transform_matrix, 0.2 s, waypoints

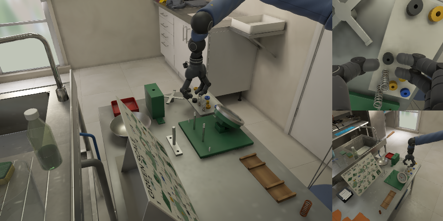R 703 -531 42, 0 -1 -100, -97 -25 0, 29, tips 0 -26 159, 15 25 160, -15 25 160. Base. Camera 1149 415 650, -25 -79 -55, -95 32 -3
matrix: 0.250 -0.968 0.002 0.703 -0.968 -0.250 -0.006 -0.531 0.006 -0.001 -1.000 0.042; gripper: 0.029; thumb: 0.000 -0.026 0.159; index: 0.015 0.025 0.160; middle: -0.015 0.025 0.160
base: 0.000 0.000 0.000

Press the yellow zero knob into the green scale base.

matrix: 0.250 -0.968 0.005 0.703 -0.968 -0.250 -0.006 -0.531 0.007 -0.003 -1.000 0.040; thumb: 0.000 -0.027 0.159
